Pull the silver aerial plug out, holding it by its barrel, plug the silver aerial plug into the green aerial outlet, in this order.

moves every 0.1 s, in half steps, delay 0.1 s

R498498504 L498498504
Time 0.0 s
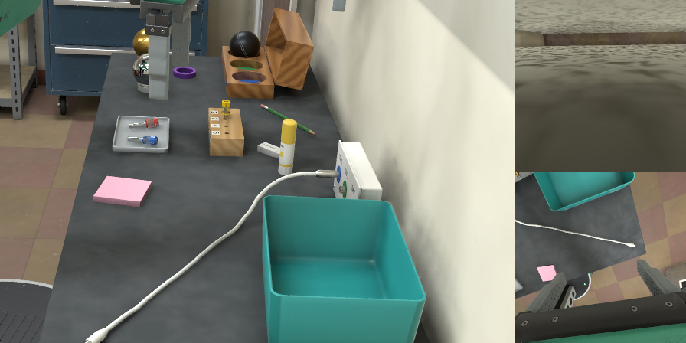C526 R480588481499600500487499401110e393551454 L544594615500600501488501401110e495548694

R504502511501500498500
R514508522502498496500
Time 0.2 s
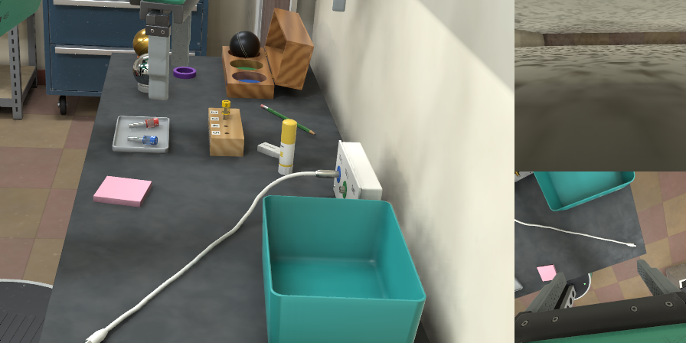C526 R481589483500600500488500401110e393551454 L544594615500600501488501401110e495548694

R528516539505498494500 L497498501
R542526557507498490500
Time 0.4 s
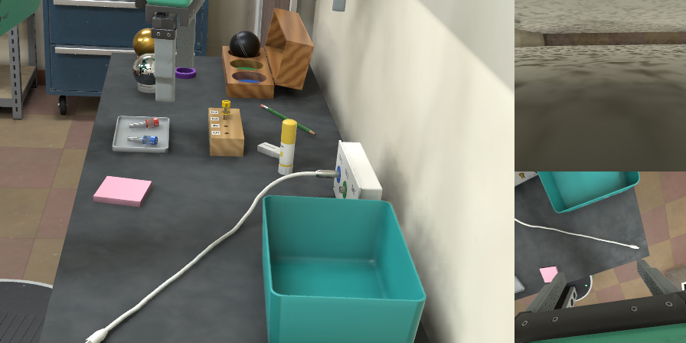C526 R483590486502600502488502401110e396550455 L544594615500600501488501401110e495548694

R551534567508496488500
R557536574509494489500
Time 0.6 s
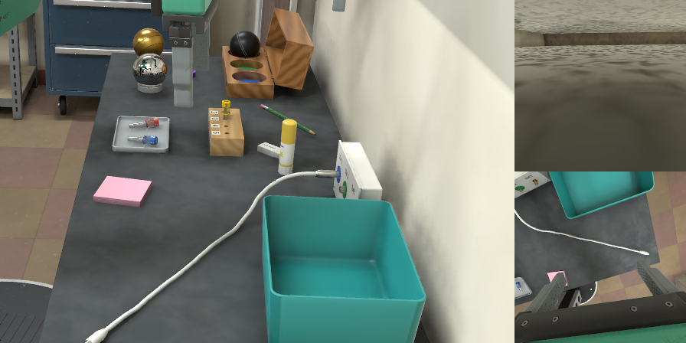C526 R491596495507600505491506401110e400550456 L544594615500600501488501401110e495548694

R560536576510494487500e555488514 L498498504
R560538576510496487482
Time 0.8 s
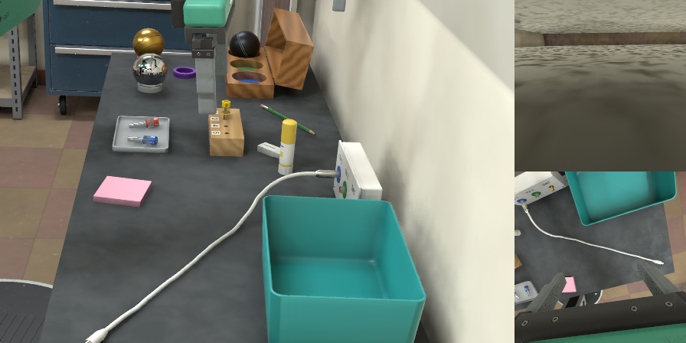C526 R498600503511599509493510401110e406549457 L544594615500600501488501401110e495548694

R558538577510496487500
R558540577510496487463
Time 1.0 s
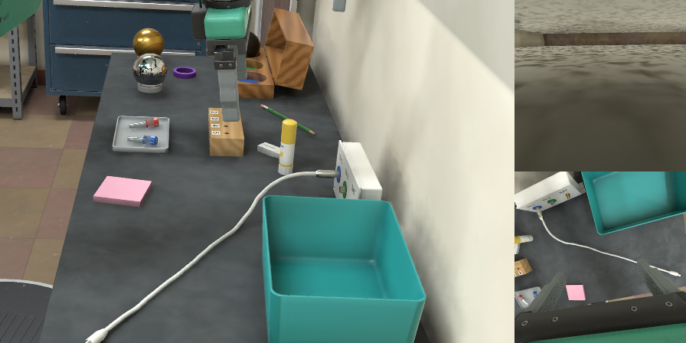C526 R504605511515598513495514401081e412548459 L544594615500600501488501401110e495548694

R558540575511496485500
R558540575511494485482
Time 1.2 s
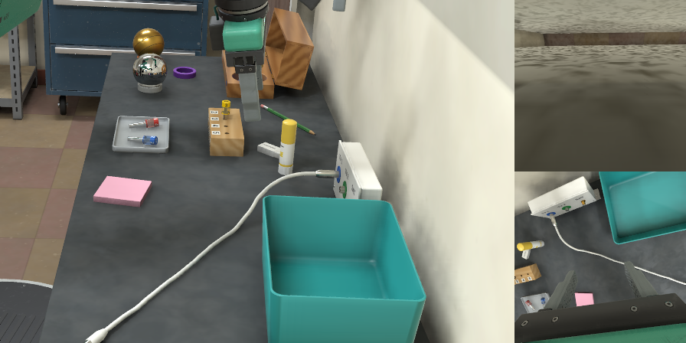C526 R511609519520596518498518402063e419549461 L544594615500600501488501401110e495548694

R559542573511494485500
R557544572510496487481e562514528
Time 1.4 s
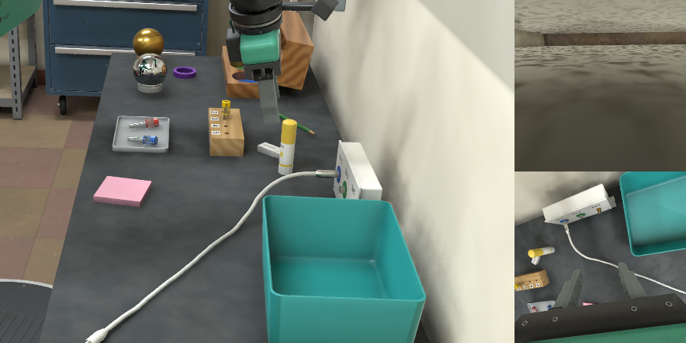C526 R518615527524595522501523403045e425551464 L544594615500600501488501401110e495548694

R557546572508496486500e561516530
R557548572509496484500e563520535
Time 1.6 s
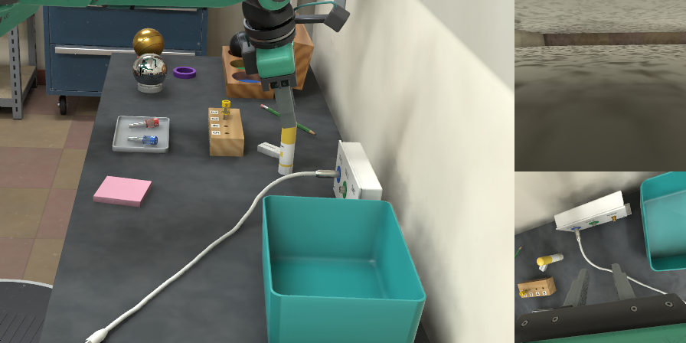C526 R522619533527593525503525403036e432553467 L544594615500600501488501401110e495548694

R552550565508496488500
R545548556506498492500
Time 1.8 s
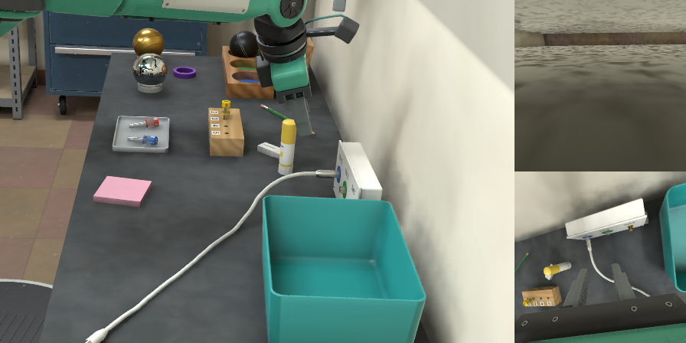C526 R528625541530591528505528404036e438555471 L544594615500600501488501401110e495549694

R534542542
R521534527
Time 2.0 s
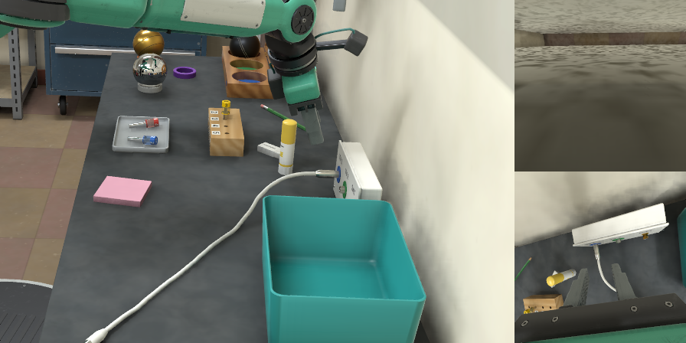C526 R533631546532590529506529404036e443558474 L544594615500600501488501401110e495548694

R511520514501500498500
hold
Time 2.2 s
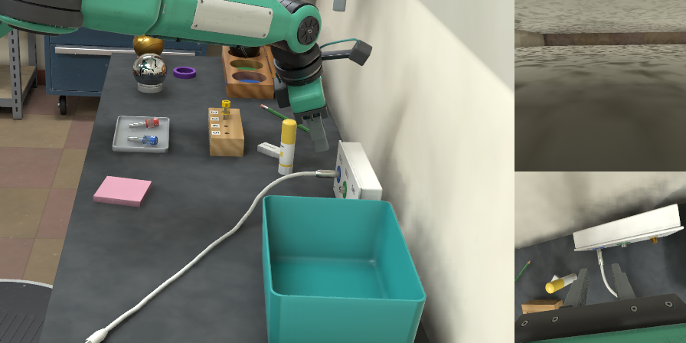C526 R534632547532590530506529405036e445559476 L544594615500600501488501401110e495548694

hold
hold
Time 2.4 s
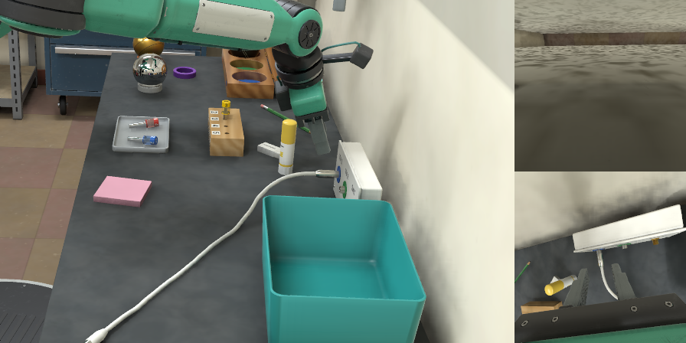C526 R534632547532590530506529405036e445559475 L544594615500600501488501401110e495548694

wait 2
R497496503
hold
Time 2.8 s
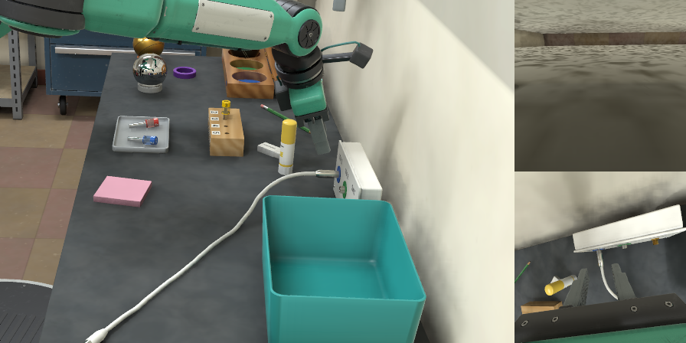C526 R534632547532590530506529405036e445559475 L544594615500600501488501401110e495548694

R497496503
hold
hold
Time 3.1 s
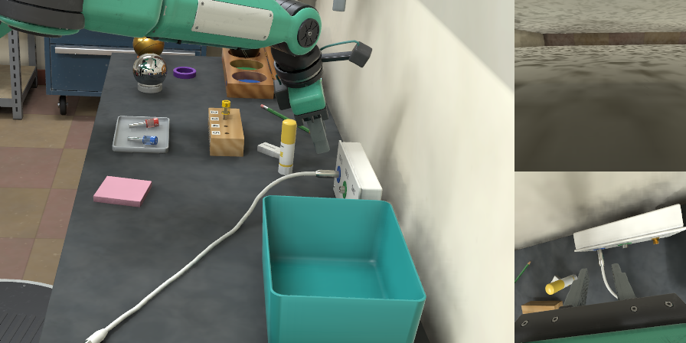C526 R534632547532590530506529405036e445559475 L544594615500600501488501401110e495548694

R503514508
R508532512
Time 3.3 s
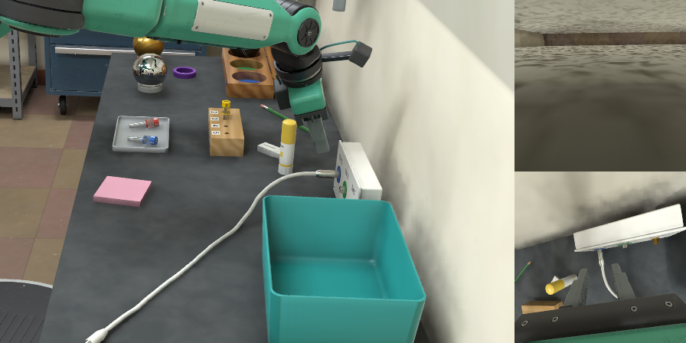C526 R534633548532590530506529405036e445560476 L544594615500600501488501401110e495548694

R511552518
R514562522500498500500
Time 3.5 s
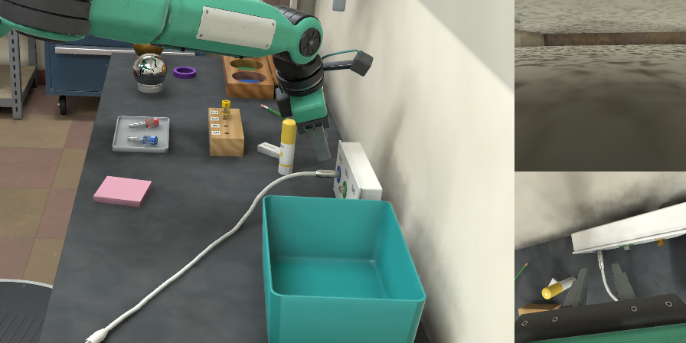C526 R536641550532590530507529405036e448562478 L544594615500600501488501401110e495548694

R516560523
R516550518e529524528
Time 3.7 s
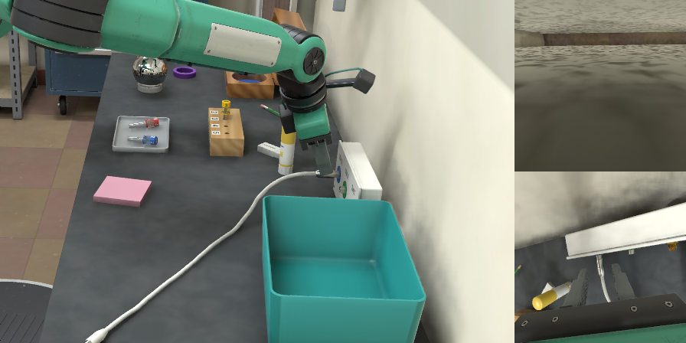C526 R538648552531590530507529405036e451566481 L544594615500600501488501401110e495548694

R511536514
R504522511
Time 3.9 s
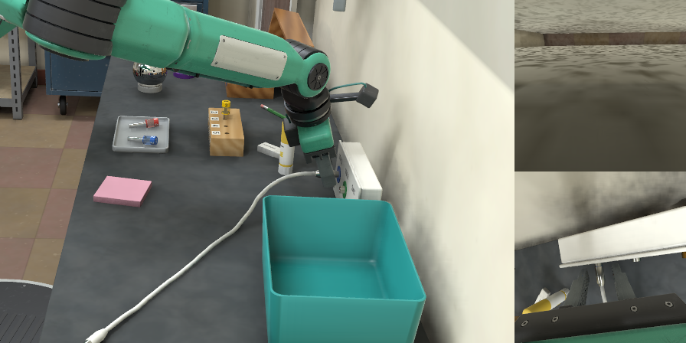C526 R539651553532590530507529405036e453568483 L544594615500600501488501401110e495548694

R500508504
R499500502
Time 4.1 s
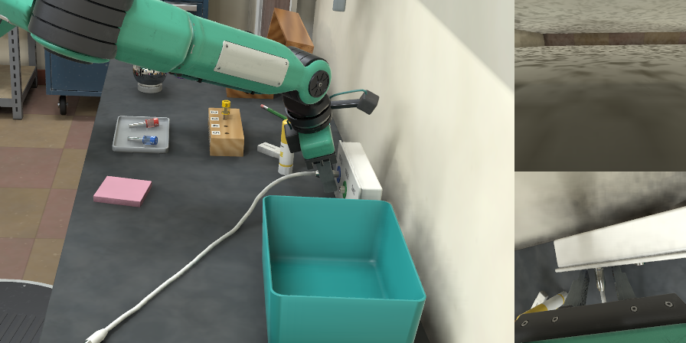C526 R540652554532590530507529405036e453568484 L544594615500600501488501401110e495548694

R497498501500500500464 L497498501
R497498501
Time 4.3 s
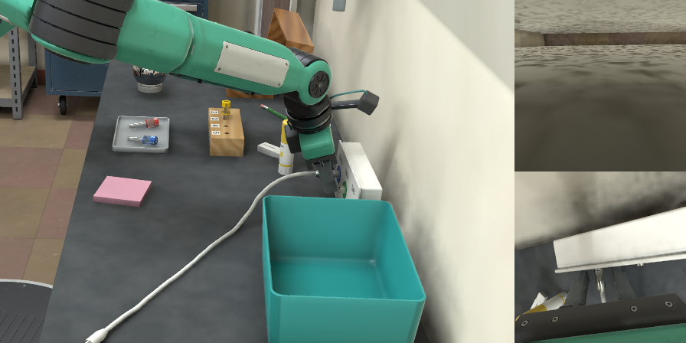C526 R540652554532590530507530405017e453568484 L544594615500600501488501401110e495548694

hold
hold
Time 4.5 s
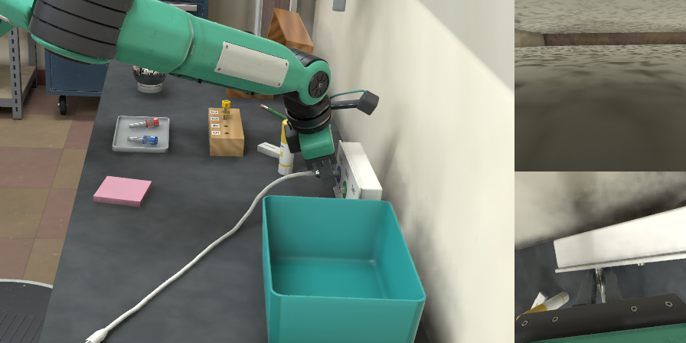C526 R539652554532590530507530405011e453569484 L544594615500600501488501401110e495548694

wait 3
R496498500
R489498500
R485498500
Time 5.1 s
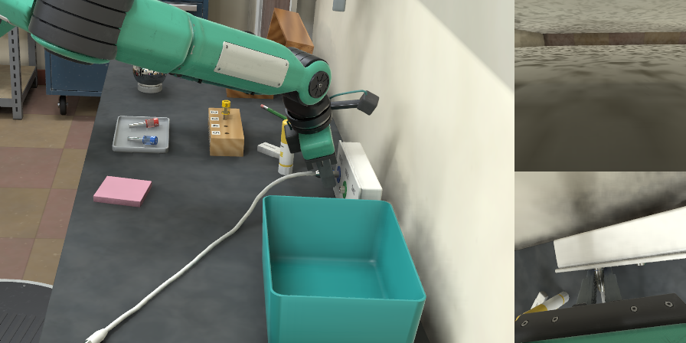C526 R540652554532590530507530405011e453568483 L544594615500600501488501401110e495548694

R478498499
R474498499
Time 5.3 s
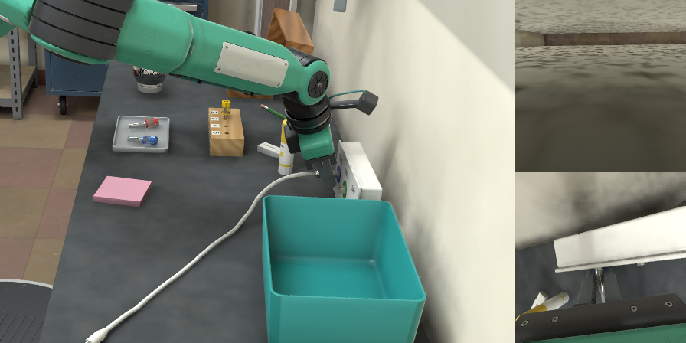C526 R539652554533590530507530405011e453568483 L544594615499600501488501401110e495548694

R471498500499500502500
R477498498 L495496502
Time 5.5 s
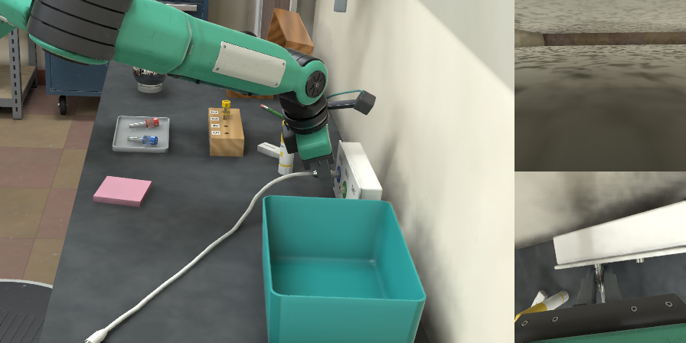C526 R537652554532590530507529405011e451568481 L544594615500600501488501401110e495548694

hold
hold
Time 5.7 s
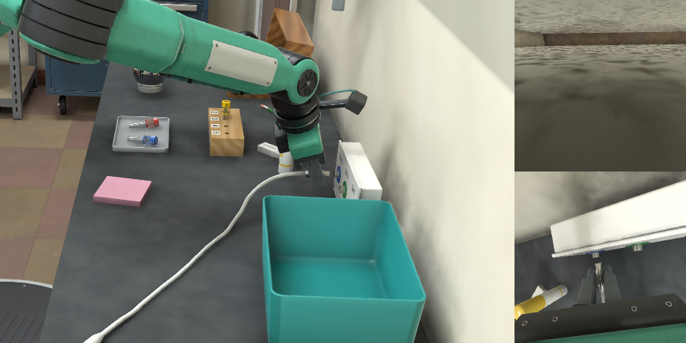C526 R535652553532590530507529405011e451568481 L543594615500600501488501401110e495548694

L501500503
R498496504
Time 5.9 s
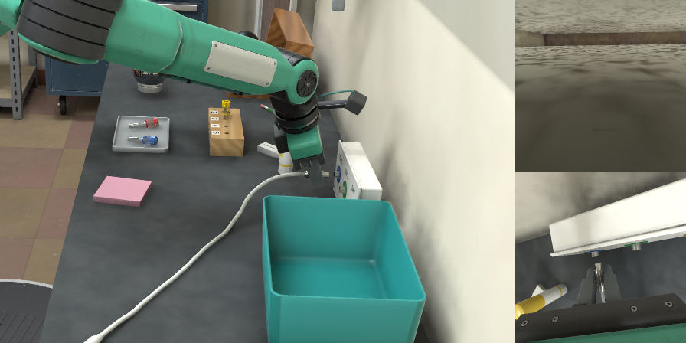C526 R535652553532590530507529405011e451568481 L544594615500600501488501401110e495548694

R496496498
R497496483
